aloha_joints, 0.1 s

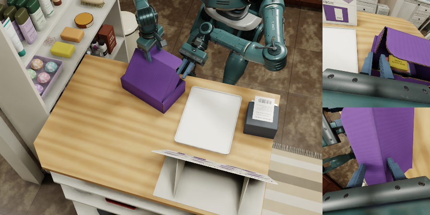R joints 109 6 -103 62 -62 94 -38, 511 -11 999, -12 0 -99, 99 2 -12, 56. L joints 84 38 -99 131 -164 92 101, 487 112 933, 88 3 -47, 5 -100 3, 18. Torso joints 324. Base. Camera 1246 690 2051, -42 -39 -82, -63 77 -4
[1.458, 0.663, -1.729, 2.284, -2.866, 1.608, 1.756, 0.17, 1.911, 0.104, -1.801, 1.080, -1.083, 1.639, -0.655, 0.51, 0.324, 0.000, 0.000, 0.000]

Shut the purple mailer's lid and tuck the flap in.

[1.478, 0.706, -1.747, 2.372, -2.854, 1.645, 1.779, 0.19, 1.909, 0.104, -1.802, 1.082, -1.084, 1.634, -0.654, 0.51, 0.325, 0.000, 0.000, 0.000]
